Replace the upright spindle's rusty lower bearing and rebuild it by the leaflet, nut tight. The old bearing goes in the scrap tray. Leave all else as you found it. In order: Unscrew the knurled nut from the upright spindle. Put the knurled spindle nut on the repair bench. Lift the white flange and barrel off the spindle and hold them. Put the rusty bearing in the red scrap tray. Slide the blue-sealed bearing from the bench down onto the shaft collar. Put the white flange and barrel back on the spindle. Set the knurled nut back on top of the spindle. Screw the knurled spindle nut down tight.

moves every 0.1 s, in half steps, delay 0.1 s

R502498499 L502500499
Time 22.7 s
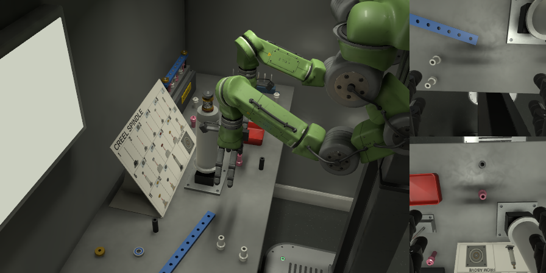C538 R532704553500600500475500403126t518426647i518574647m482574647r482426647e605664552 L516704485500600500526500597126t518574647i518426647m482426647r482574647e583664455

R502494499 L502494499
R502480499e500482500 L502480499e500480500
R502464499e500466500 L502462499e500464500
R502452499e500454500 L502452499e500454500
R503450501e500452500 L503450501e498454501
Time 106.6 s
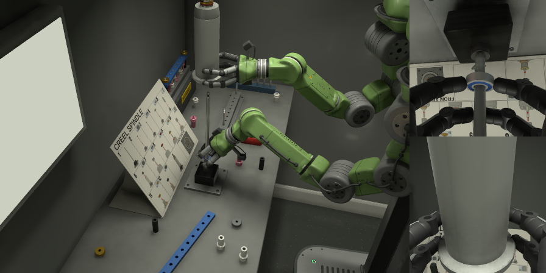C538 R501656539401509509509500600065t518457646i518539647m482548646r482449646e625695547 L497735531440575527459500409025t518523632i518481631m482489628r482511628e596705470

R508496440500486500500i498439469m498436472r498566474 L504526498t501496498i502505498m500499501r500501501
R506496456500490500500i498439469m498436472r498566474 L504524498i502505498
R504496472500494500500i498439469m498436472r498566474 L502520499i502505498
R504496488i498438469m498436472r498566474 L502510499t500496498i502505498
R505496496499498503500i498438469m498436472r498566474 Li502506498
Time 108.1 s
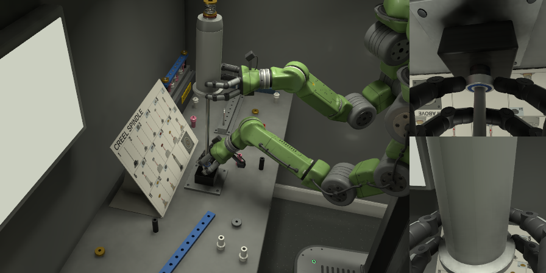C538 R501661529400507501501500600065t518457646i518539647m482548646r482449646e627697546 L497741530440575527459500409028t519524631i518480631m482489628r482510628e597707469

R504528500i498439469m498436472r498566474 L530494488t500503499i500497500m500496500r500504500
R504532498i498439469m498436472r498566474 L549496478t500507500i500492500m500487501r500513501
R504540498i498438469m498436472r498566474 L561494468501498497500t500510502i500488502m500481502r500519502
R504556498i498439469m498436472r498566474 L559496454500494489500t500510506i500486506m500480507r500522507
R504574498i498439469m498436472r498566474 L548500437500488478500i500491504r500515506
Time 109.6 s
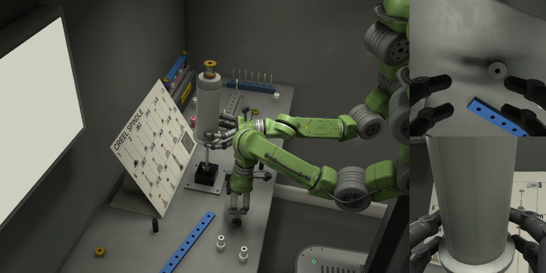C538 R501705529400507501501500600065t518457646i518539647m482547646r482449646e638709549 L524743481494600503508504400056t519536635i518464636m482464636r482536636e599700459

Ri498439469m498437472r498566474 L509500470495488487500
Ri498439469m498437472r498566474 L504500488
Ri498439469m498437472r498566474 L501498497497500499500
Ri498439469m498437472r498566474
Ri498439469m498437472r498566474
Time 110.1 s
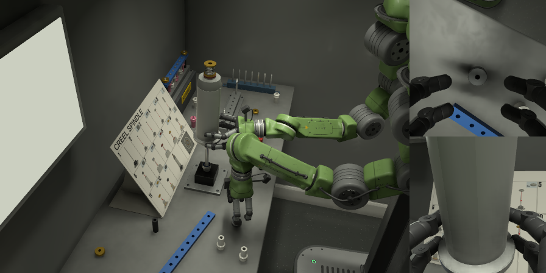C538 R501706529400507501501500600065t518457646i518539647m482547646r482449646e638709549 L525743477500600500513500401056t519536635i518464636m482464636r482536636e597698458

Ri498439469m498437472r498566474
Ri498439469m498437472r498566474
R503496501i498439469m498437472r498566474
Ri498439469m498437472r498566474
R503496501i498439469m498437472r498566474
Ri498439469m498437472r498566474
Ri498439469m498437472r498566474
Ri498439469m498437472r498566474 Lt500498498i500503496m500503496r500498496
R502504499i498439469m498437472r498566474 Lt500495495i500505495m500505495r500496494
R503514497i498439469m498437472r498566474 Li500505496m500505496r500496495
R503522497i498439469m498437472r498566474 Li500503498r500497497
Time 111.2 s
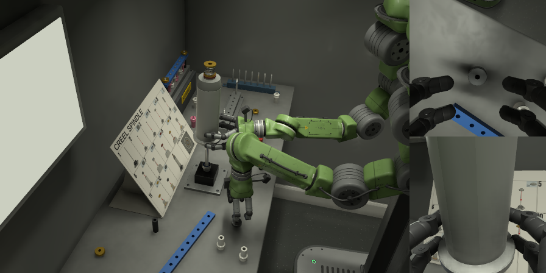C538 R501707529400507501501500600065t518457646i518539647m482547646r482449646e638710549 L525743477500600500513500401047t519531631i518468631m482469631r482532631e597698458

R504524498i498439469m498437472r498566474
R504526498i498439469m498437472r498566474 L503498501t500500501
R502524499499500498500i498439469m498437472r498566474 Lt500500503i500506498m500505498r500495499
R502526499i498439469m498437472r498566474 Lt500501501i500501500m500500499r500499501
R503526501500500500500i498439469m498437472r498566474 Lt500499499i500504499m500504499r500497499
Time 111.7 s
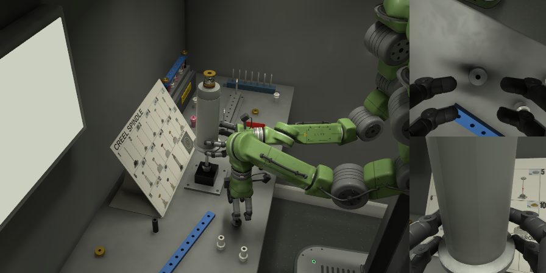C538 R501715529400508501501500600065t518457646i518539647m482547646r482449646e638712550 L525743477500600500513500401043t519531632i518472630m482472630r482528630e597698458

R504526500i498439469m498437472r498566474 Li500498501m500498501r500502501
R504526500i498439469m498437472r498566474
R502524499i498439469m498437472r498566474
R502526499i498439469m498437472r498566474
R502526499i498439469m498437472r498566474
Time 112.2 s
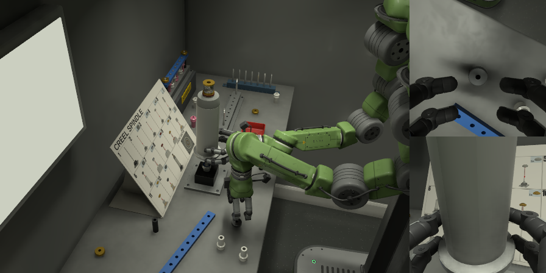C538 R501723529400508501501500600065t518457646i518539647m482547646r482449646e638714550 L525743477500600500513500401043t519530631i518471631m482471631r482530631e597698458

R503526501i498439469m498437472r498566474 Le500490500
R503526501i498439469m498437472r498566474
R504526500i498439469m498437472r498566474
R504522498i498439469m498437472r498566474
R502520499i498439469m498437472r498566474
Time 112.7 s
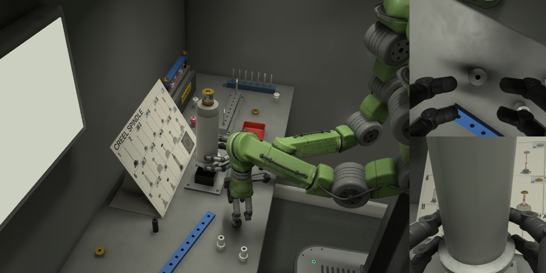C538 R501731529400508501501500600065t518457646i518539647m482547646r482449646e638717549 L525743477500600500513500401043t519530631i518471631m482470631r482530631e598697458

R502516499i498439469m498437472r498566474
R503512501i498439469m498437472r498566474
R503510501i498439469m498437472r498566474
R503510501i498439469m498437472r498566474
Ri498439469m498437473r498566474
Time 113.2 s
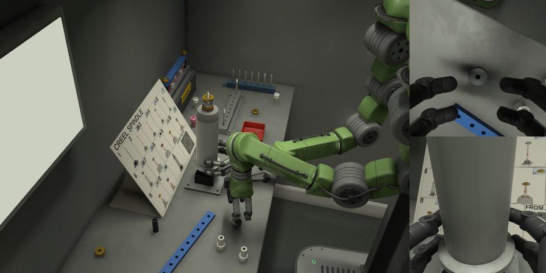C538 R501735529400508501501500600065t518457646i518539647m482547646r482449646e637718549 L525743477500600500513500401043t519530631i518471631m482470631r482530631e598697458

Ri498439469m498437473r498566474
Ri498439469m498437472r498566474
Ri498439469m498437472r498566474
R502502499t501534492i498450481m498449484r498553486 L502500499t500496500i500503500m500503500r500497500
Rt500512499i499481498m499481499r499520500 L502508499t500494500i500505500m500505500r500495500
Rt500499500i500500501m500500501r500499500 L501516502i500505500m500505500r500495500
R503500501i500501500m500501500r500499500 L501524502t500501500i500501500m500501500r500499500
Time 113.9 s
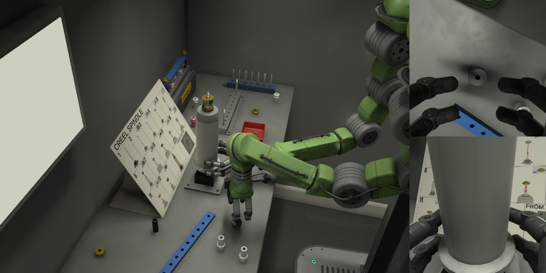C538 R501735529400508501501500600067t519457646i518540647m482549646r482448646e637718549 L525744477500600500513500401036t519526631i518474631m482473631r482527631e597698458

Rt500498500i500501500m500501500r500498500 L502528499t500499499i500504498m500504498r500496498
Rt500499500i500501499m500501500r500499500 L502530499t500501500i500502500m500502500r500498500
Rt500494500i500506499m500504500r500496500 L502528499i500503499m500503499r500497499
Rt500487500i500517499m500510500r500489500 L503524501t500496499i500508498m500508498r500492498
Rt500484500i500520500m500514500r500485500 L503520501t500499500i500501500m500501500r500499500
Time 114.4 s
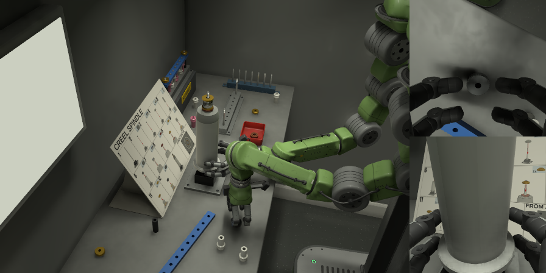C538 R501735529400508501501500600077t518451646i518544647m482552646r482444646e637718549 L525752477500600500513500401032t519525630i518477630m482477630r482523630e598701458

R502498499t500487500i500517500m500512500r500488500 L502516499t500495498i500505498m500505498r500494498
Rm500506500r500495500 L502514499t500500501i500496502m500496502r500504502
Rm500501500r500502500 L502512499
R504498500m500499500r500504500 L502510499
R520498501r500505500 L500510500
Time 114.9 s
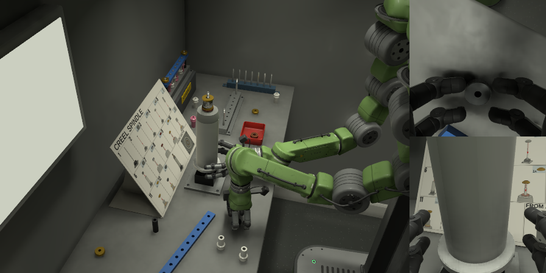C538 R501735529400508501501500600112t518436646i518564647m482565647r482432646e638718549 L525756477500600500513500401028t519523630i518478630m482478630r482522631e599703458

R537498500 L501510502i500499500
R556498499 L503510501
R573498498 L503510501
R588496498 L502510499
R592496499502500499500 L502510499
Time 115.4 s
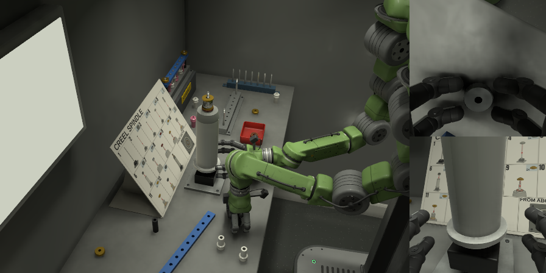C538 R515735529400509501501500600112t518436646i518564647m482564647r482436646e652716555 L524759478500600500513500401030t519523631i518477631m482477631r482523631e599704458

R586496499
R575496499
R558498498
R540500498
R521500498 L502500499
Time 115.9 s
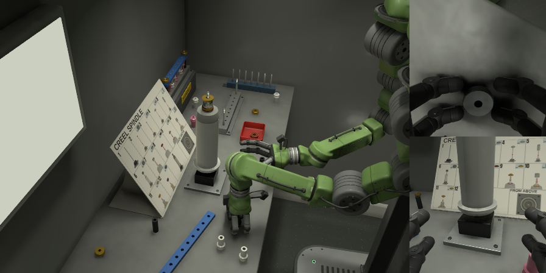C538 R535735529400509501500500600112t518436646i518564647m482564647r482436646e665712564 L525761478500600500513500401030t519523631i518477631m482477631r482523631e599704458

hold
R502498499
hold
Lt500497500i500503500m500503500r500497500
Lt500495500i500505500m500505500r500495500
Li500505500m500505500r500495500
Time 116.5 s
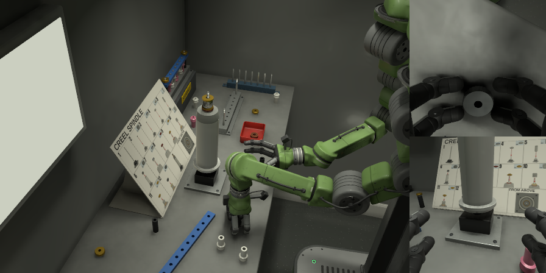C538 R537735529400509501501500600112t518436646i518564647m482564647r482436646e665712564 L525761478500600500513500401026t519521631i518479631m482479631r482521631e599704458

Lt500497500i500505500m500505500r500495500
Lt500498500i500505500m500505500r500495500
Lt500498500i500505500m500505500r500495500
Lt500497500i500505500m500505500r500495500
Lt500496500i500505500m500505500r500494500
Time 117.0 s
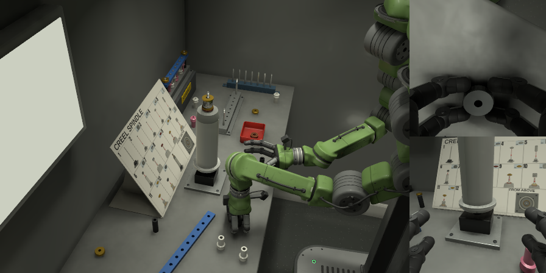C538 R537735529400509501501500600112t518436646i518564647m482564647r482436646e665712564 L525761478500600500513500401014t519516631i518486631m482486631r482515631e599704458

Lt500496500i500502500m500505500r500499500
Lt500500499i500501499m500501499r500498499
Lt500499498i500504497m500504497r500496497
Lt500497497i500507496m500507495r500492495
Lt500496497i500508496m500508495r500491495
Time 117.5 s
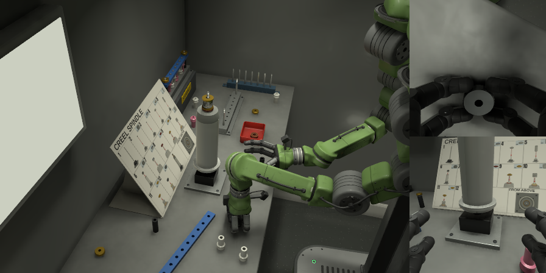C538 R537735529400509501501500600112t518436646i518564647m482564647r482436646e665712564 L525761477500600500513500401010t519514630i518488630m482489630r482512630e599704458

hold
Lt499496498i500508496m500507497r500491496
Li500508497
Lt500496499
Re503506501 Le500496500
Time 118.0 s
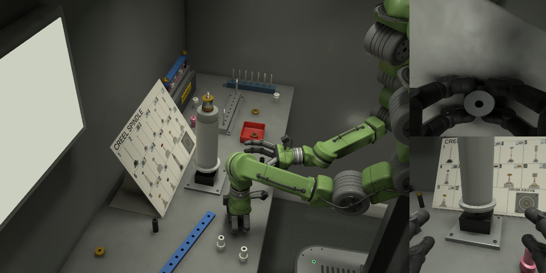C538 R537735529400509501501500600112t518436646i518564647m482564647r482436646e665712564 L525761478500600500513500401008t518513629i518490630m482491629r482511630e599704458

R502494499 L502492499
R502482499e500486500 L502480499t500496498i500508496e500482500
R502466499e500468500 L500466500e500468500
R502458499e500458500 L502458499e500460500
R502450499e500456500 L503450501e500456500
